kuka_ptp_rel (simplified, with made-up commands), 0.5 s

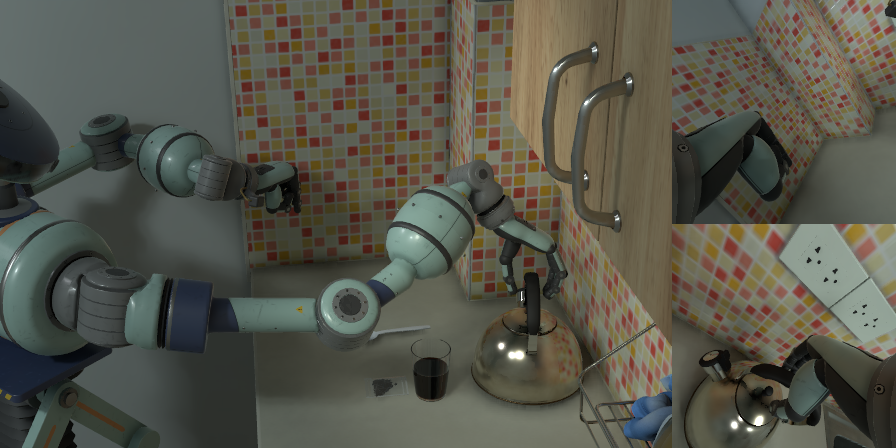R joints 75 48 -38 60 24 -98 40, 631 -599 177, -13 -8 -99, 58 -82 0, 41, tips 15 19 124, 21 76 125, 4 75 125, -12 75 122. L joints 100 -3 -86 98 35 -101 93, 547 -147 236, 47 -1 -88, -88 -1 -47, 0, tips 21 -44 80, 17 -48 125, 6 -43 75, -10 -40 66. Torso joints 370. Camera -753 -1364 1065, 68 59 -44, 64 -77 -4

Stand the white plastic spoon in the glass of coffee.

R: PTP_REL {A1 4.45, A2 -1.13, A3 -0.32, A4 -2.36, A5 -1.11, A6 -1.84, A7 -2.54}
R: GRIP(43.8)
